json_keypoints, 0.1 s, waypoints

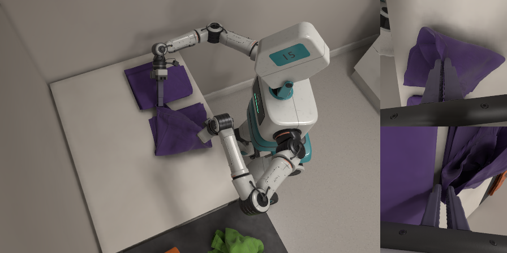R 573 -109 848, 2 79 -62, -23 60 77, 11. L 391 117 939, 17 -25 -95, 79 62 -2, 4. Base. Camera 560 737 2243, -8 -45 -89, -100 6 6
{"right": {"points": [571.1, -203.5, 921.6, 576.6, -118.2, 836.0, 569.6, -99.7, 859.5]}, "left": {"points": [369.9, 147.7, 1053.2, 400.1, 124.7, 938.8, 381.1, 109.9, 939.3]}, "base": [0.0, 0.0, 0.000]}

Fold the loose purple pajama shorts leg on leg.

{"right": {"points": [570.8, -203.2, 922.1, 576.1, -116.9, 838.0, 570.2, -101.3, 857.5]}, "left": {"points": [372.5, 147.1, 1063.8, 405.4, 120.7, 950.9, 388.3, 107.1, 951.2]}}
